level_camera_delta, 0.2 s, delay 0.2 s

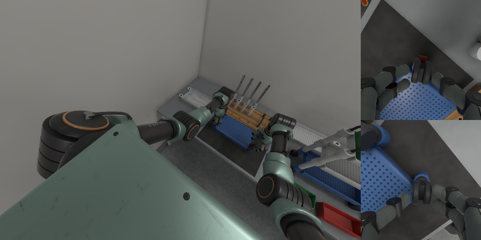R 448 679 293, 0 100 0, 16 0 -99, 31, tips 0 -24 145, 12 24 147, -12 25 147. L 240 679 472, 0 100 0, 5 0 100, 31, tips 0 24 146, 12 -25 147, -12 -23 147. Base. Head 37 55. Camera 768, 0 82 57, 100 0 0

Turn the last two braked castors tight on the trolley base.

R499494500500391500508t500496500i500503500m500502500 L500494500500390500507t500504500i500498500m500496500 B500500500
